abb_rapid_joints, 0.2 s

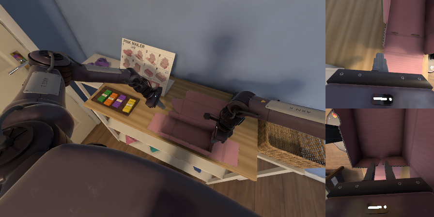R joints 90 25 -118 92 -63 4 66, 446 -114 76, -9 1 -100, 100 1 -9, 24. L joints 81 55 -116 85 -30 22 38, 521 219 70, 14 -57 -81, -99 -8 -12, 0. Torso joints 802. Base. Camera 116 33 702, 52 24 -82, 42 -91 0
T_ROB_R: MoveAbsJ [90.2,25.4,-118.4,91.9,-63.5,4.3,65.6], vmax, fine, tool0;
T_ROB_R: g_MoveTo 24.4;
T_ROB_L: MoveAbsJ [81.0,55.5,-115.6,85.2,-30.5,22.4,37.6], vmax, fine, tool0;
T_ROB_L: g_MoveTo 0.0;
Set_torso [801.8];
Set_base [0.0,0.0,0.0];

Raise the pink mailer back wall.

T_ROB_R: MoveAbsJ [88.8,24.9,-119.1,90.2,-62.3,3.9,64.7], vmax, fine, tool0;
T_ROB_R: g_MoveTo 28.5;
T_ROB_L: MoveAbsJ [81.0,55.2,-115.5,84.8,-30.6,22.6,37.7], vmax, fine, tool0;
Set_torso [800.7];
Set_base [-0.1,-0.1,0.0];
